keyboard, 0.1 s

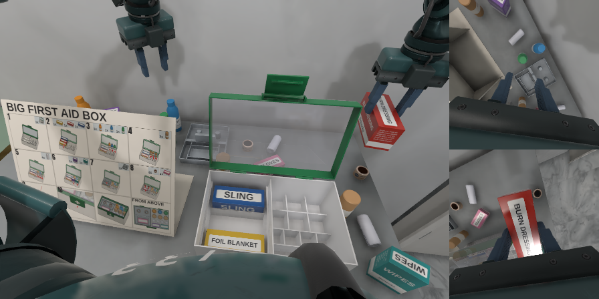R 350 289 390, 1 100 1, 97 -1 -24, 48. L -179 265 532, -8 99 12, 78 -1 62, 42. Base. Head 21 47. Camera 553, 0 73 68, 100 0 0

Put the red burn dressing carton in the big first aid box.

R> r26 x4 L> a2 f18 w14 i1 e1 j1
